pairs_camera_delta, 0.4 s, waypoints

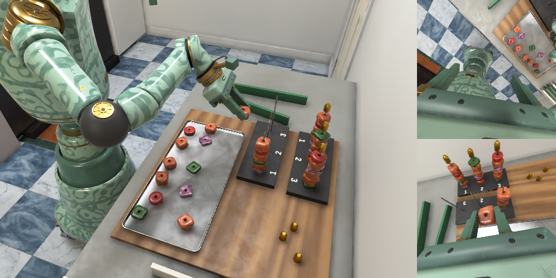R 95 -77 844, 68 64 36, -28 67 -69, 33. L -156 -406 862, 0 72 69, 17 68 -71, 110. Base. Camera 1539, 0 -72 -69

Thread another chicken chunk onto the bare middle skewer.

R: position x=+21 y=-10 z=-9 rotation rx=-0.2 ry=+0.7 rz=+0.5 grip=-2 | L: position x=+0 y=+0 z=+0 rotation rx=+0.0 ry=+0.1 rz=-0.1 | base forward=+0 left=+0 turn_left=+0.0
